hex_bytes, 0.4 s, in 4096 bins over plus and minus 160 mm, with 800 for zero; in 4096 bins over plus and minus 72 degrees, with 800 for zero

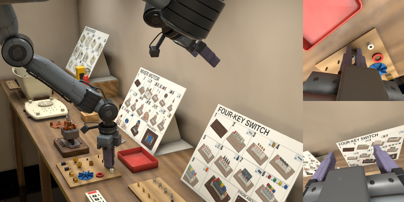R 153 243 1172, 66 65 37, 42 9 -90, 94. L -158 688 1379, 0 100 0, -31 0 -95, 12. Base. Camera 720, 0 31 95, 100 0 0

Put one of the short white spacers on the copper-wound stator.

80080080080080080000077D7B365F801802766FED800800800
